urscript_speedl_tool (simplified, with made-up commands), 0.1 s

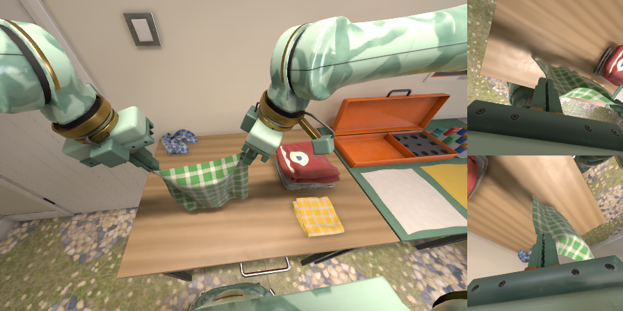R 36 264 232, -27 96 12, -41 0 -91, 2. L -175 258 207, 18 97 19, 93 -23 28, 2. Base. Head -8 48. Camera 1346, 0 74 67, 100 0 0

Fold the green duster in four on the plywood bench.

right: speedl(in_tool([0.014, 0.020, 0.000, 0.00, 0.00, 0.00]), a=5)
right: rq_move(254)
left: speedl(in_tool([-0.019, -0.015, 0.004, 0.02, -0.04, -0.62]), a=5)
left: rq_move(255)
set_base([0.000, 0.000, 0.00])
set_head([0.00, 0.00])
